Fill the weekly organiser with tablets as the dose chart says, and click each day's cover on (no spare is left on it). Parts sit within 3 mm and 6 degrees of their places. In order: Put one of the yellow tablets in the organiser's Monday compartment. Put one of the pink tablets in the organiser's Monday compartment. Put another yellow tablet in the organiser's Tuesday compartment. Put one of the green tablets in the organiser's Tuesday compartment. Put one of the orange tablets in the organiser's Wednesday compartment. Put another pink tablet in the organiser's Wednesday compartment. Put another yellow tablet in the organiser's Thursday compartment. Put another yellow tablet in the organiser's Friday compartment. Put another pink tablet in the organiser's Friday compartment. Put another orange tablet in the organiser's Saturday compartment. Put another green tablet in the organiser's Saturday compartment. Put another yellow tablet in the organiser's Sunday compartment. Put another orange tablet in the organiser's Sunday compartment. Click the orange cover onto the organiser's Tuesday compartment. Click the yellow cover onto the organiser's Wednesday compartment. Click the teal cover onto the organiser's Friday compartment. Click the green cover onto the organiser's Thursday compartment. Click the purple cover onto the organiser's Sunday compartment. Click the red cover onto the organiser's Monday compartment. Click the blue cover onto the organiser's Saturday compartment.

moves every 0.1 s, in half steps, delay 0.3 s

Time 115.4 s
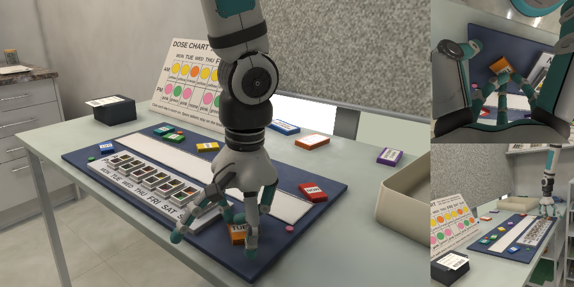C524 R511587362500600502486498599063t500435646i611464630m516522647r485522647l506502634e477429348

R492490541r500500499
R495494532
hold
hold
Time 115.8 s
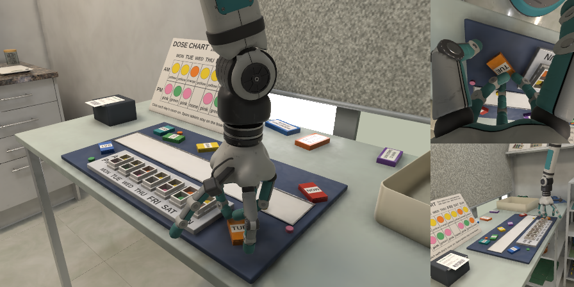C524 R510586367500600502486498599063t500435646i611464630m516521646r484521646l506502634e475428351

hold
hold
hold
R498506501
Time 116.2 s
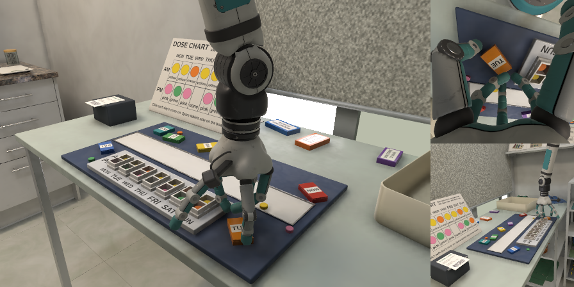C524 R510585368500600502486498599063t500435646i611464630m515521646r484522647l506502634e475428352

R498514501
R498518501
R497516499
R499508498
R499502498
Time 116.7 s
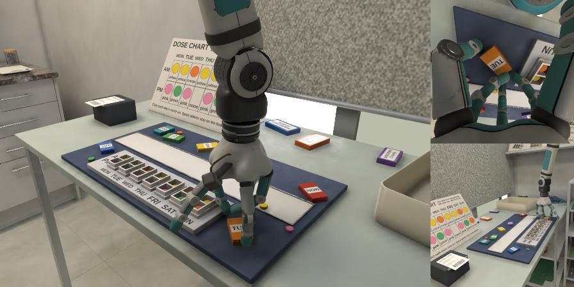C524 R510588368500600502486498599063t500435646i611464630m515521646r484522647l506502634e476431352

Rm501502501
Rm502502502
Rt500514500r502496500
Rm498496501
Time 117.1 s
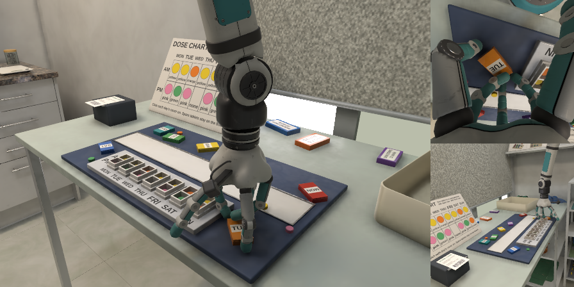C524 R510589368499600502486498599062t500435646i611464630m515521646r484522647l506502634e477432353

Rm496494500r502497500
Rt500504500m496494500
Rt500505501m495493499r502498500
Rt500508500m496494497r503497499
Rt500510500m497495496
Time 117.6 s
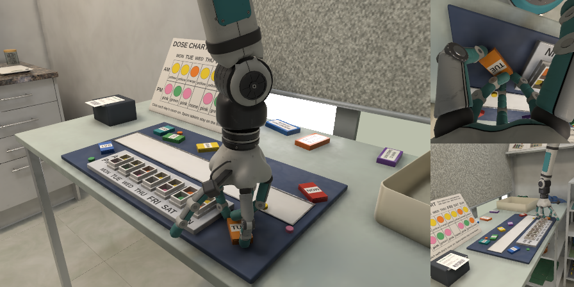C524 R510590368499600502486498599051t500446646i611464630m513518648r486519647l506502634e477432353

Rt500512499m501499498r503497499
Rt500513498m504500498r502497498
Rt500513497m505499499r501495498
hold
Rt500498499m499496499r498496499
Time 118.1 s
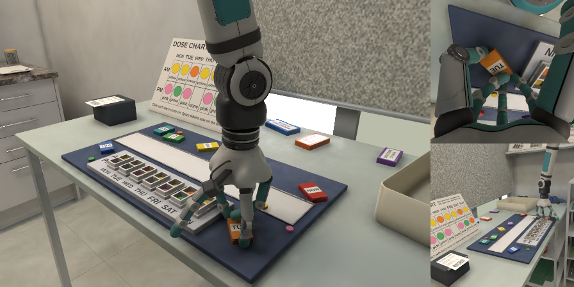C524 R510590368500600502486498599049t500449648i611464630m513520648r488520647l506502634e476432353

Rt500496499m497493499r497494498
R497496499t500496499m496491498r496492497
R497478499t500500499m496491498r497492497
R494458502t500505500r499495498
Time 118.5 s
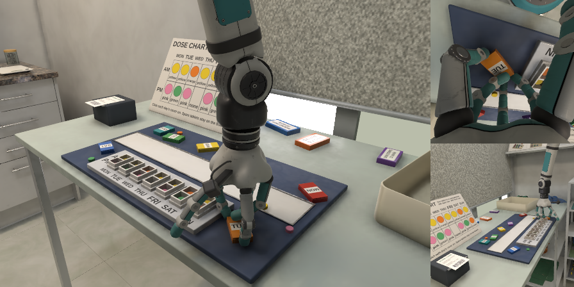C524 R510589368499600502486498599051t500448647i611464630m514520647r487520647l506502634e477432353

R475444520500506500500t500511500m501496499r502499500
R455442539500514500500
R439462553500524500500
R429486561500532500500
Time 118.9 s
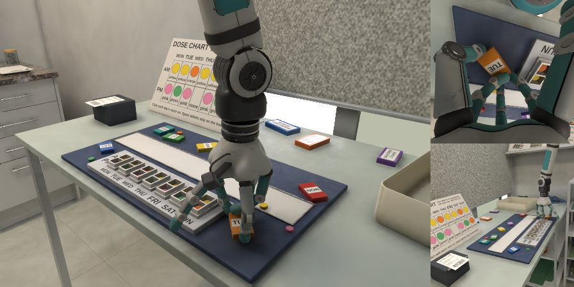C524 R509584369500600502487498599048t500443646i611464630m511515647r484514645l506502634e472425353

R426498564500536500500
R426500564500538500500
R428498564502538499500
R427498562503538501500
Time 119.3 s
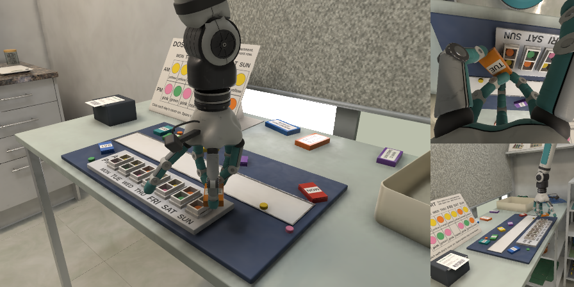C524 R495577382501600501507499600049t500446647i611464630m512517647r486517646l506502634e462420361

R427498562501538502500
R428498564501538502500
R428498564503538501500
R427500562503538501500
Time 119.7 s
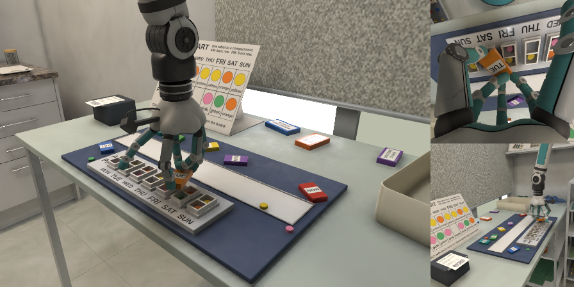C524 R479577396501600501535498593049t500446647i611464630m512517647r486517646l506502634e452419372

R429502561501532502500
R434504557500524500500
R453512539502514499500
R474518521
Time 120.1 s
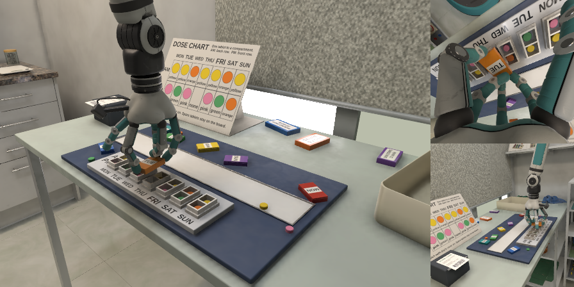C524 R463577411502600501560498580049t500446647i611464630m512517647r486517646l506502634e441420381

R490512508
R497504499501500502500
hold
hold
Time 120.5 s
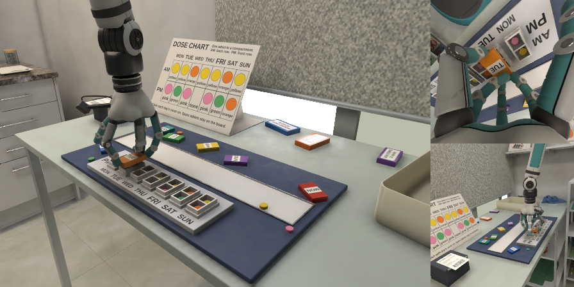C524 R454580419502600501567498574049t500446647i611464630m512517647r486517646l506502634e437422386

hold
R502500499501498502500
R503502501501496504500
R502506499
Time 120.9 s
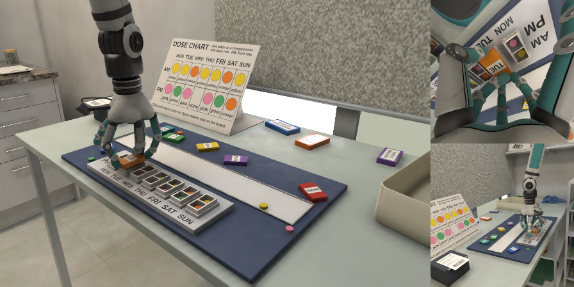C524 R454581419502600501567498574049t500446647i611464630m512517647r486517646l506502634e437423386

R499510498
R499510498
R499510498
R499516496
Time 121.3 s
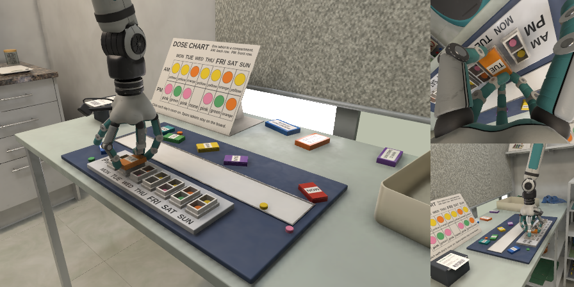C524 R454582419500600502566499575049t500446647i611464630m512517647r486517646l506502634e438424386

R499520496
R500522496t500503499m501501499r501501500
R500520496t500506499m502502498r502502500
R499516498t500508499m503503499r502502501l497499504
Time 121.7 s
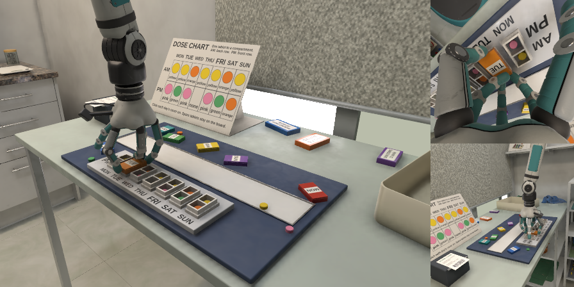C524 R454585420500600502566499575049t500447647i611464630m512517647r486517646l506502634e439427388

R497510499t500510499m503501499l494498507
R498500501t500511500l492497508
R500490500t500512500m499498501r501500502l491495509
R500490500
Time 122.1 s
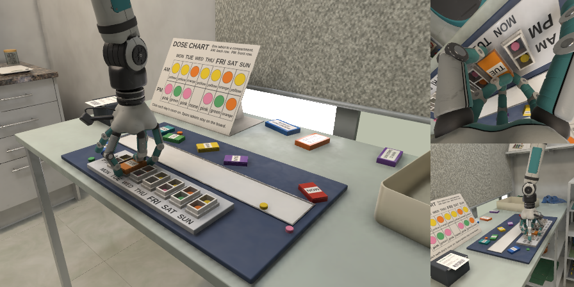C524 R454587419500600502566499575051t500447646i611464630m514520646r487519646l510504629e440428389

R502492499t500500499m496495501r499496498l497497504
Rt500500497m495494500r497495497l498497504
Rt500501496m494492499r495496498l498498504
Rt500504496m495492496r497496497l498500503
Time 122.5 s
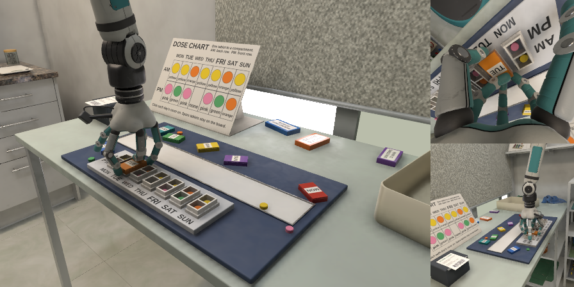C524 R454586419500600502566499575051t500449648i611464630m515521648r487521649l507502633e439427388

Rt500507497m497494496r499496497l498502502
Rt500510500m501499498r503497498l498504501
hold
hold
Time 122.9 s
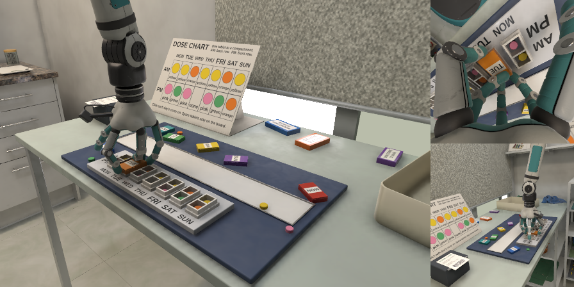C524 R454585420500600502566499575050t500446644i611464630m512518648r484518646l507500634e439426388

Rm501498498r504499501l500499499
Rt500483500m502502499r499503501l500497498
Rt500474498m503503499r498503500l500496498
Rt500473498m503504501r495503499l500499500
Rt500493499m501501500r498501499l500501501
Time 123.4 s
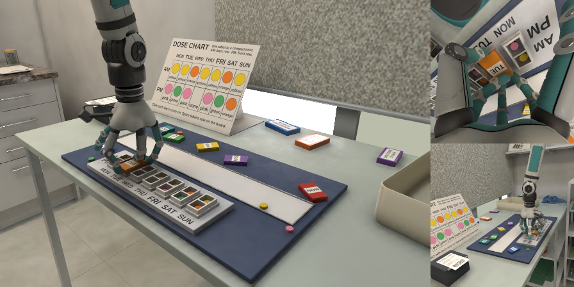C524 R454585419500600502566499575052t500446646i611464630m514520647r486520647l507502633e439426388

Rt500507501r500499500
R499498498t500511502r502499500
Rt500508502
Rt500504501r501500500
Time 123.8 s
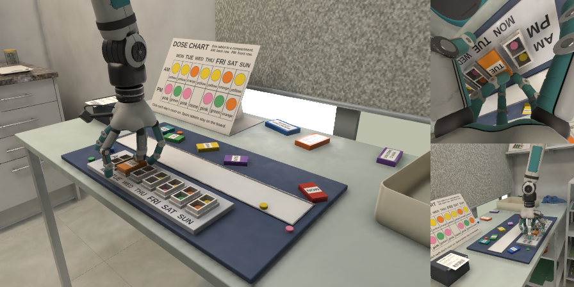C524 R454585419500600502566499575069t500427645i611464630m516522647r483522646l506502633e439426388

hold
hold
R501484502
R500472511
R502476538500502500500
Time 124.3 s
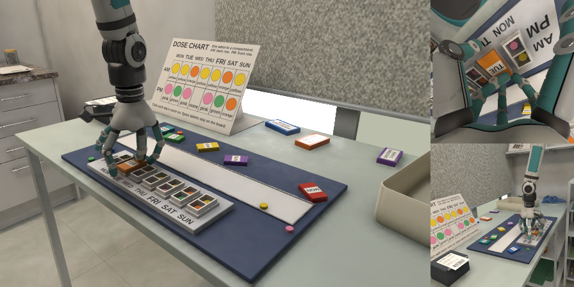C524 R454585420500600502566499575063t500435647i611464630m516522647r484521646l507502633e439426388

R505488564497502499500
R506496577497502499500
R503502571498502501500
R503512542
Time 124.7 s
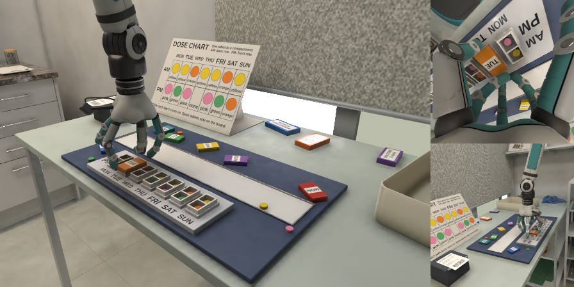C524 R454581426500600501566499575063t500435647i611464630m516522647r484521646l507502633e437426389

R502520512
R499518498
R499510498
hold
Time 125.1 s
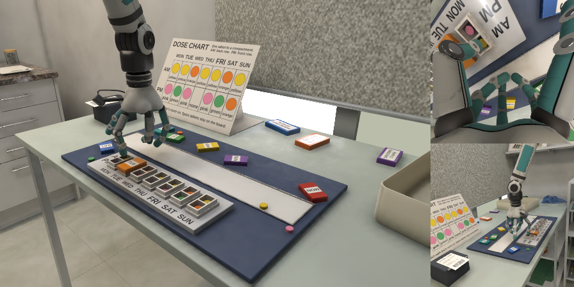C524 R455583438500600499567501574063t500435647i611464630m516522647r484521646l507502633e436432393

R500500496
R502500493
R503498490
hold
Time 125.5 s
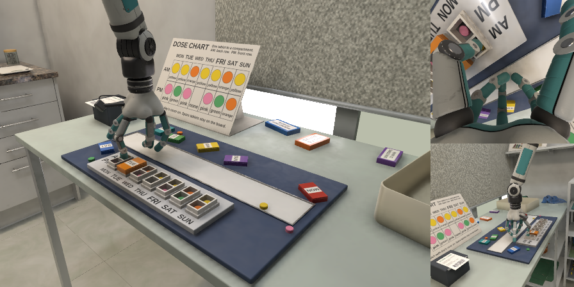C524 R455585439500600500567500574063t500435647i611464630m516522647r484521646l507502633e436433394

Rt500499500
R499494498t500498500
R499488498t500497500
R501482497t500499500
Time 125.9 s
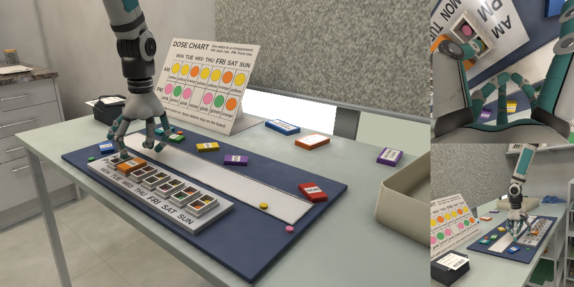C524 R456585437500600500567500574063t500435647i611464630m516522647r484521646l507502633e437433393

R500478496t500501500
R499484496
hold
hold
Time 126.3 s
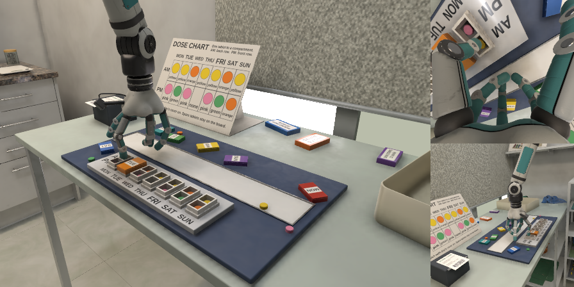C524 R456583438500600500567500574064t500433647i611464630m516522647r484521646l507502633e436430392

hold
R511498485
R526496467
R540496448
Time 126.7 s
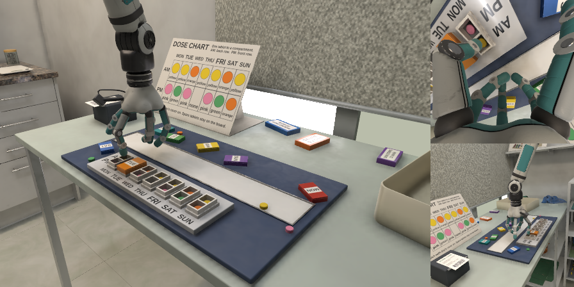C524 R456582438500600500567500574064t500434647i611464630m516522647r484521646l507502633e436430392

R551498436
R559498429
R563496423
R563496423
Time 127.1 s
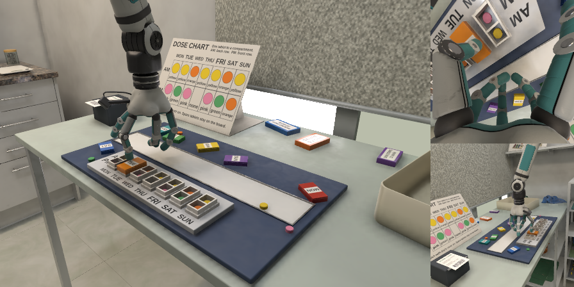C524 R464581428500600500567500574064t500434647i611464630m516522647r484521646l507502633e442427387

R561496423
R559498429
R551502438
R529512459
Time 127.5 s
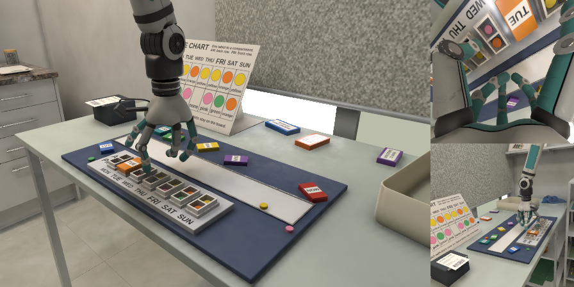C524 R478581411500600500567500574064t500434647i611464630m516522647r484521646l507502633e452425379

R511522483
R503518497
R499510498
hold
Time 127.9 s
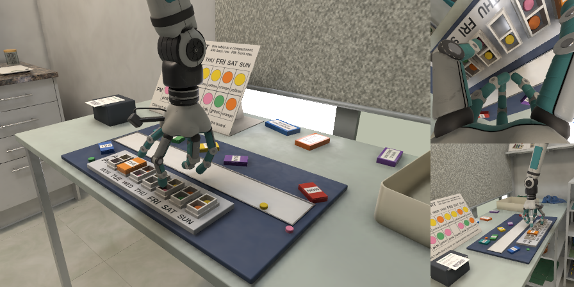C524 R485584403500600500567500574064t500434647i611464630m516522647r484521646l507502633e458427375

hold
R504500499t500501500
R507500497
Rt500502500
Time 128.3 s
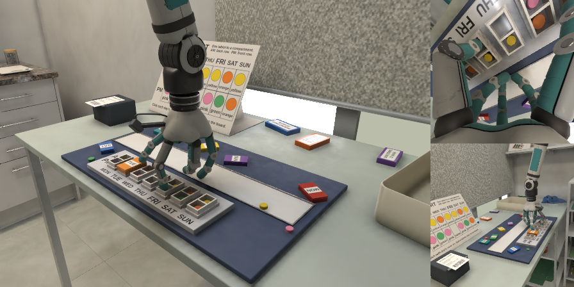C524 R485585403500600500567500574063t500434647i611464630m516522647r484521646l507502633e458428375

hold
R499494498t500501501
R499488498t500500501
R501482497
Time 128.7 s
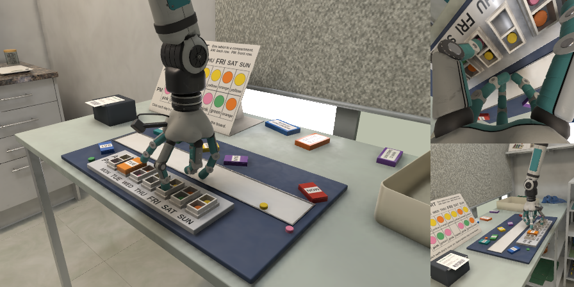C524 R486585402500600500567501574063t500435646i611464630m516522647r484521646l507502633e459428375

R501478497
R499484496
Rt500500499
hold
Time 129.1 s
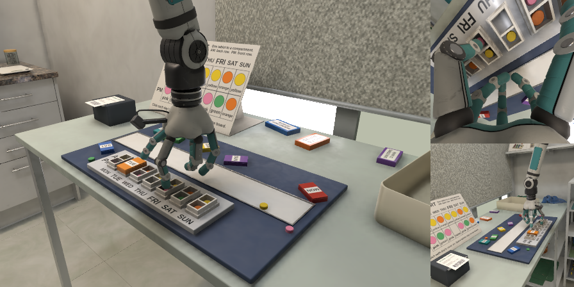C524 R486582403500600500567500574063t500435647i611464630m516522647r484521646l507502633e458426374

hold
R500486504500496500500
R501474515500488500500
R503480535500464500500
R503492554500442500500
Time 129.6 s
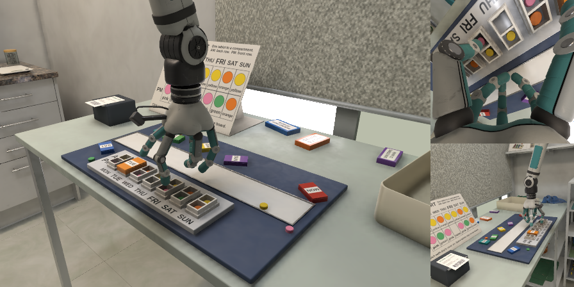C524 R486581403500600500567500574063t500435646i611464630m516522647r484521646l507502633e457424373

R504498556502432499500
R503498548502428499500
R503496542502426499500
R502498540500426500500
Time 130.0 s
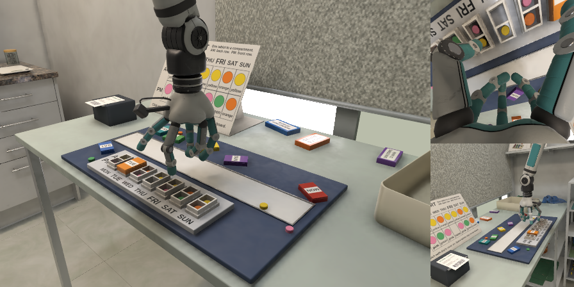C524 R487578412500600500539500592063t500435646i611464630m516522647r484521646l507502633e454426377

R502500540500426500500
R503498542502426499500
R502498540503426501500
R504498539501426502500
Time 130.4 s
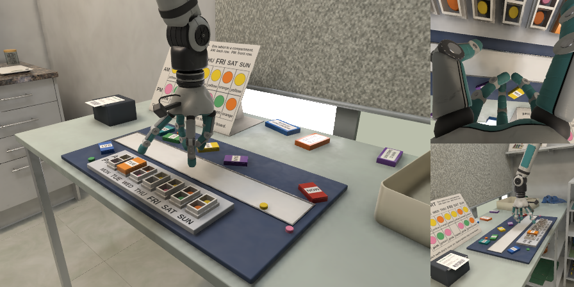C524 R487578422500600500484500599063t500435646i611464630m516522647r484521646l507502633e453429381

R505498541500426500500
R502498540502426499500
R502498540502426499500
R502498540500426500500
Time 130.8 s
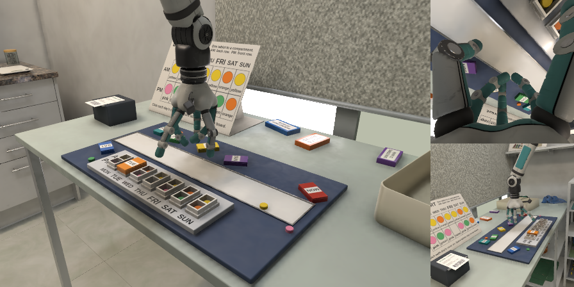C524 R488578432499600500433499574063t500435646i611464630m516522647r484521646l507502633e453433384

R503498542500426500500
R502498546501426502500
R504506550501434502500
R504514550502446499500
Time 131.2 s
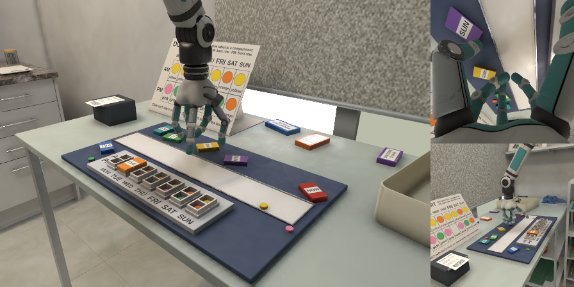C524 R489578441499600500404499526063t500435646i611464630m516522647r484521646l507502633e452438388

R503522535502470499500
R499526515500490500500
R499516503
hold
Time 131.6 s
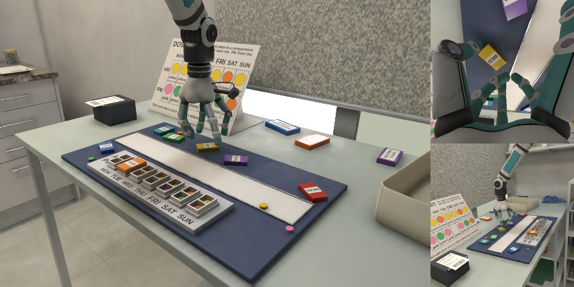C524 R489580453498600499402498481063t500435646i611464630m516522647r484521646l507502633e451446393

R501496497
R501498497
hold
hold
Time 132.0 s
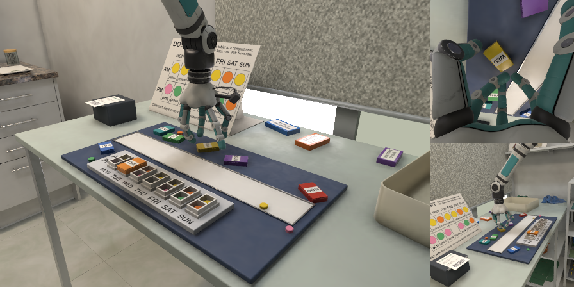C524 R489584454498600499402498479063t500435646i611464630m516522647r484521646l507502633e452448393

hold
R498508490502500499500
R499516485502498499500
R498522488
R500522494
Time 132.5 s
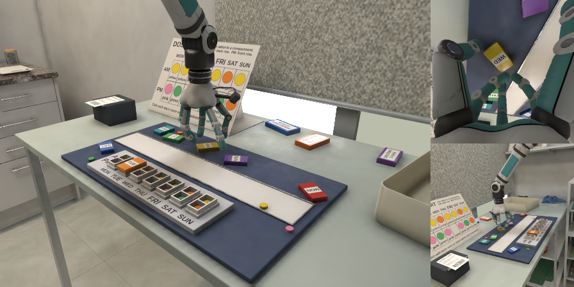C524 R489584454499600500402499479063t500435646i611464630m516522647r484521646l507502633e452449393

R501516497
R501506497
hold
R499498496
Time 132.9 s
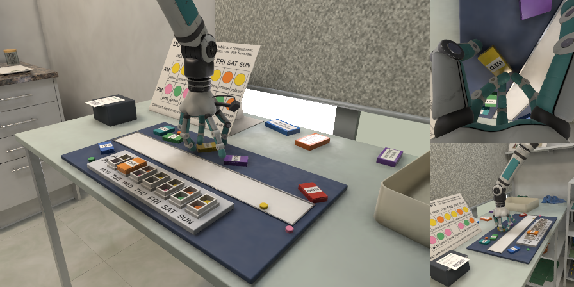C524 R489589452499600500402499478063t500435646i611464630m516522647r484521646l507502633e453452394

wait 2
Rt500514500m497496500r502497500
hold
Rm498497500r502497500
hold
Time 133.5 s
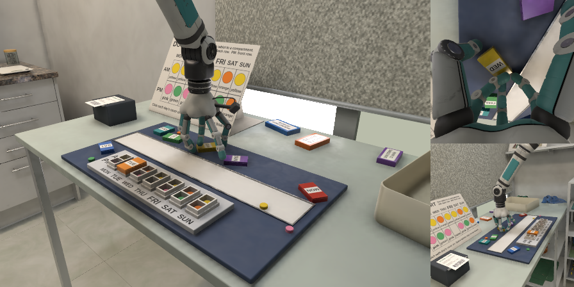C524 R489590452499600500402499478063t500435646i611464630m516522647r484521646l507502633e453452394

Rt500505500m499498499r502498500
Rt500507500m499496499r503497500
Rt500509500m499495498r503496499
Rt500509499m498494497r503494498
Rt500510499m498493497
Rt500510498r502492497
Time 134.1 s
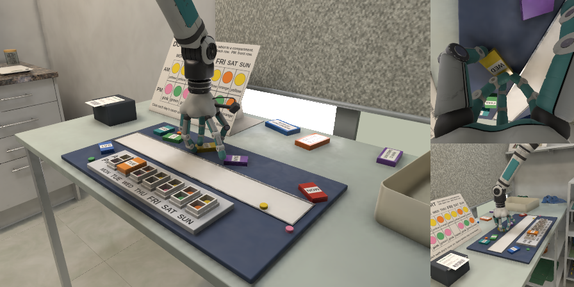C524 R489590452499600500402499478050t500448647i611464630m514519647r487519648l507502633e453452394

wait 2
R499478496
R497456493500502500500
R488444481500516500500
R481446467500534500500
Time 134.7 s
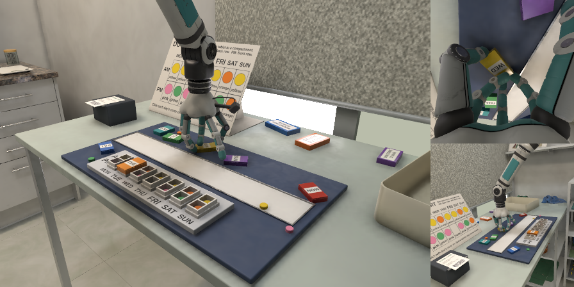C524 R489589452499600500402499478049t500449647i611464630m513519647r487519647l507502633e452450394

R478462464500554500500
R478482464501570502500
R478494464501576502500
R477496462500578500500
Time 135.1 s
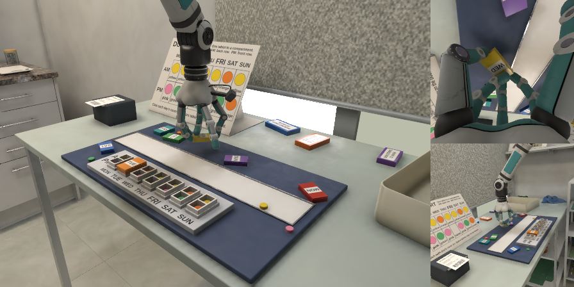C524 R486578448499600500400499497049t500449647i611464630m513519647r487519647l507502633e450438390

R474498461498578501500
R474498461498578501500
R476498460500578500500
R476498458500576500500
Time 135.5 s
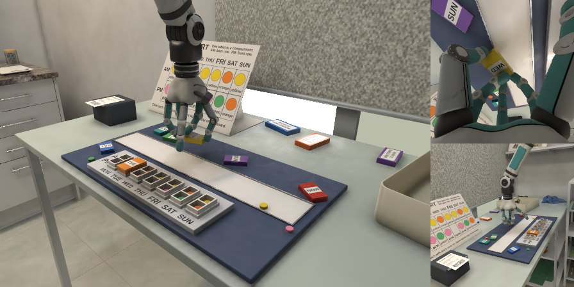C524 R481577440499600501415499553049t500449647i611464630m513519647r487519647l507502633e448432387

R476498460500576500500
R474498461501578502500
R474498461501578502500
R476498460500578500500
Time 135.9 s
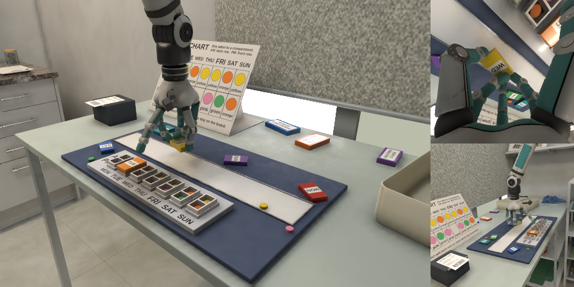C524 R476577431500600501459499591049t500449647i611464630m513519647r487519647l507502633e446427385

R476498460500578500500
R474498459500576500500
R470500454500574500500
R468504450500566500500
